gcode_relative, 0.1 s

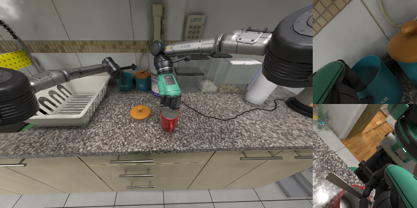R 469 -73 1023, 1 0 -100, -97 -26 -1, 0, tips 18 36 106, 19 53 107, 7 45 63, -10 43 56, -22 42 51. L 788 205 982, 29 5 -95, -94 -18 -30, 0, tips 17 -38 124, 17 -51 126, 6 -45 63, -10 -43 56, -22 -42 51. Camera 145 -2 1307, 77 -2 -63, -3 -100 0

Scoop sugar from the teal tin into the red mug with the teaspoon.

T1 G91 G1 X-0.5 Y0.1 Z-7.5
